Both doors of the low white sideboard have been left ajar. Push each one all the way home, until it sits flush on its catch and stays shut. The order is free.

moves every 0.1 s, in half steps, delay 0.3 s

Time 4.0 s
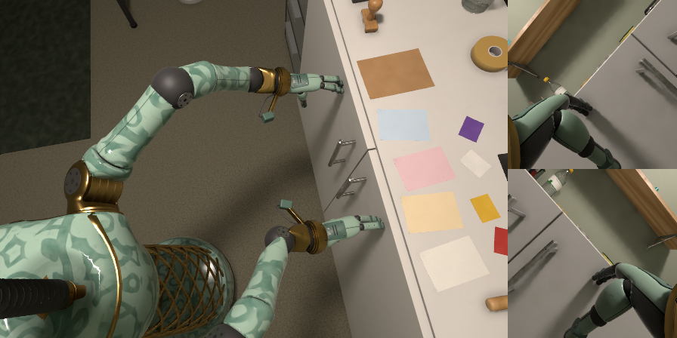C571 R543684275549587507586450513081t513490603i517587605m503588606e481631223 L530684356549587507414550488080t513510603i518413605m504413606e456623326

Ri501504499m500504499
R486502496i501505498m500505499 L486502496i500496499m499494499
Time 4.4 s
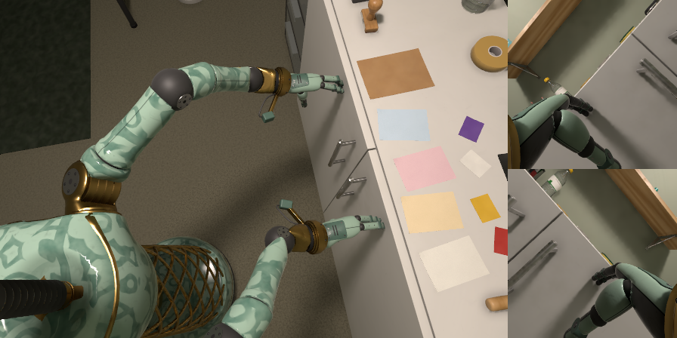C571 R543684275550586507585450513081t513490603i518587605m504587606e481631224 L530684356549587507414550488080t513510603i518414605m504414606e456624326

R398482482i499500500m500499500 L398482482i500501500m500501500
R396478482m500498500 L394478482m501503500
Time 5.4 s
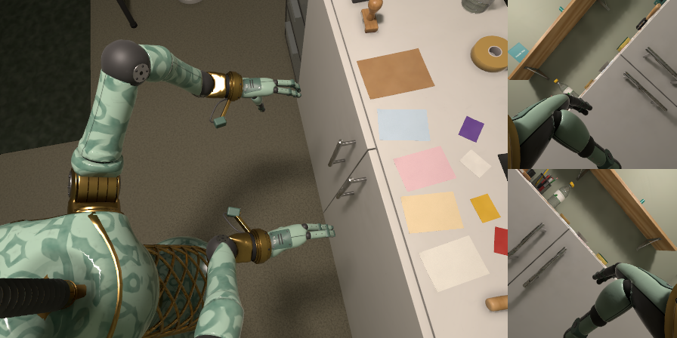C571 R517680270549587507586450513081t513489603i517589604m504590605e477617222 L504680351549587507414550488080t513511603i518411604m504410605e441608328

R496500496 L494498496
R496500496
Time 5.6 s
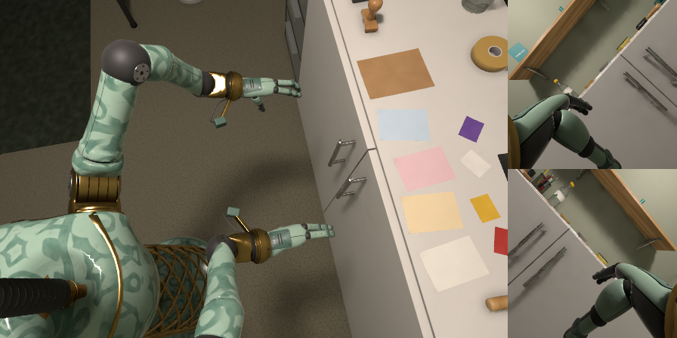C571 R516680270549587507586450513081t513489603i517589604m504590605e477617222 L504680351549587507414550488080t513511603i518411604m504410605e441608328

hold
hold
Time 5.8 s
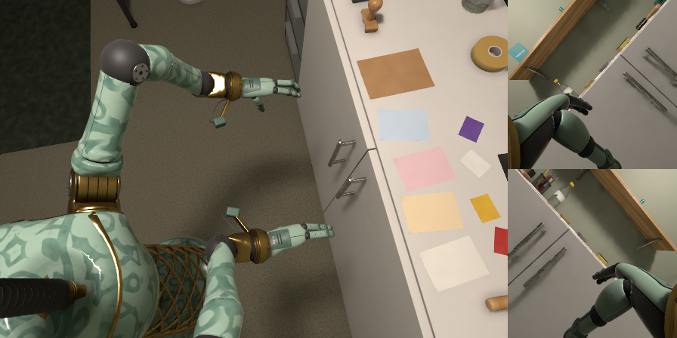C571 R516680270549587507586450513081t513489603i517589604m504590605e477617222 L503680351549587507414550488080t513511603i518411604m504410605e441607328

hold
hold
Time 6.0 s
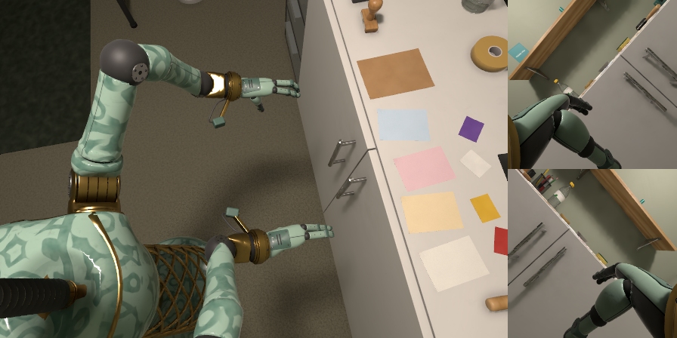C571 R516680270549587507586450513081t513489603i517589604m504590605e477617222 L503680351549587507414550488080t513511603i518411604m504410605e441607328

hold
hold
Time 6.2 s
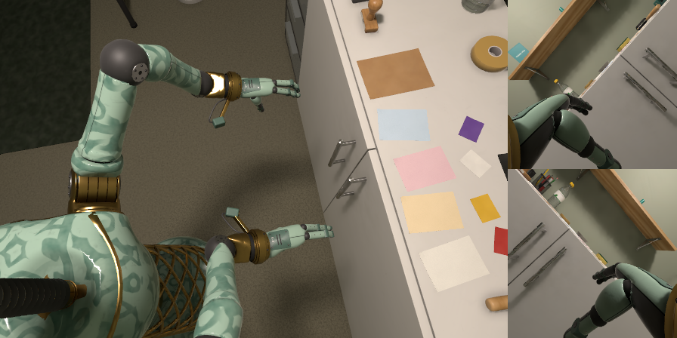C571 R516680270549587507586450513081t513489603i517589604m504590605e477617222 L503680351549587507414550488080t513511603i518411604m504410605e441607328

hold
hold
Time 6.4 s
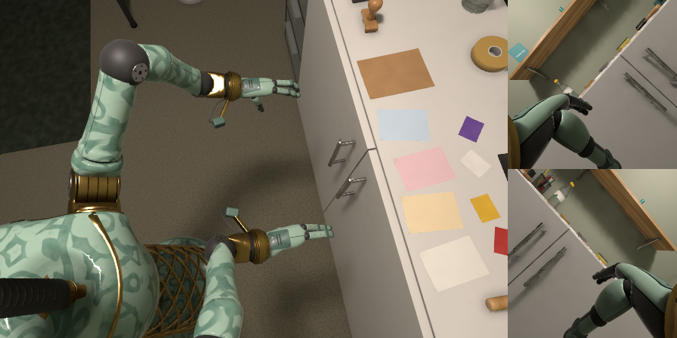C571 R516680270549587507586450513081t513489603i517589604m504590605e477617222 L503680351549587507414550488080t513511603i518411604m504410605e441607328

hold
hold
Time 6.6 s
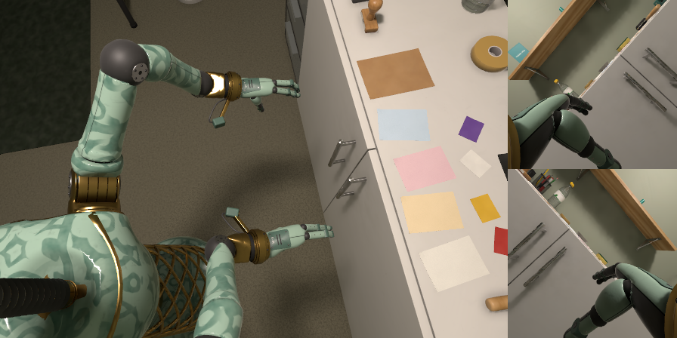C571 R516680270549587507586450513081t513489603i517589604m504590605e477617222 L503680351549587507414550488080t513511603i518411604m504410605e441607328

hold
hold
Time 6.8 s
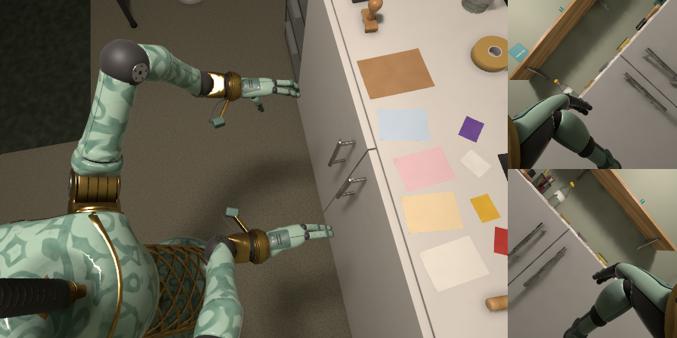C571 R516680270549587507586450513081t513489603i517589604m504590605e477617222 L503680351549587507414550488080t513511603i518411604m504410605e441607328

hold
hold
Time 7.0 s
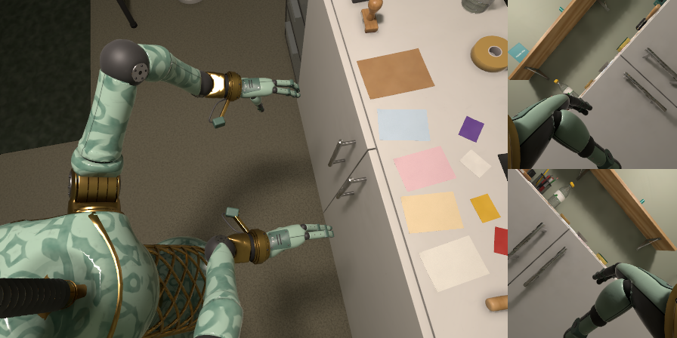C571 R516680270549587507586450513081t513489603i517589604m504590605e477617222 L503680351549587507414550488080t513511603i518411604m504410605e441607328

hold
hold
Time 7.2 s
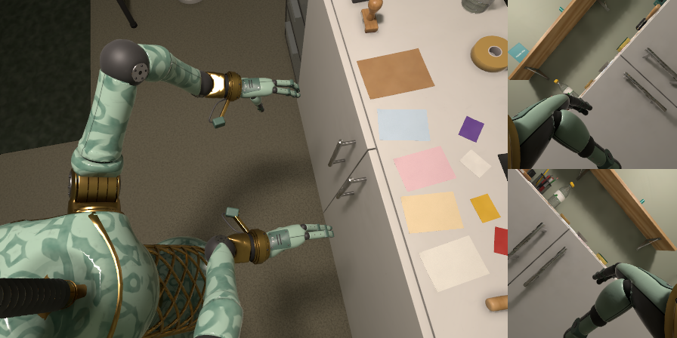C571 R516680270549587507586450513081t513489603i517589604m504590605e477617222 L503680351549587507414550488080t513511603i518411604m504410605e441607328

done
